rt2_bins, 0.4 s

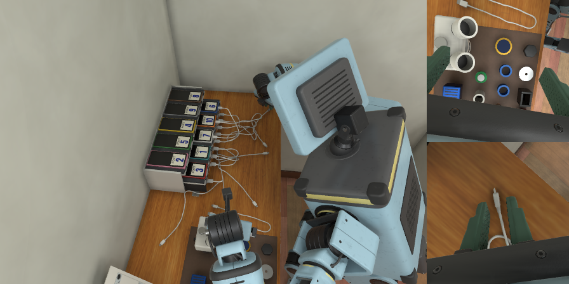R 494 -401 43, -10 -36 -93, -96 30 -1, 22. L 335 335 278, 11 -40 -91, -97 -25 0, 110. Base. Camera 181 655 1125, 33 -53 -78, -88 -47 -5

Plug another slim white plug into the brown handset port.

0 129 125 126 156 120 126 204 128 128 128 128 128 128 1 128 128 128
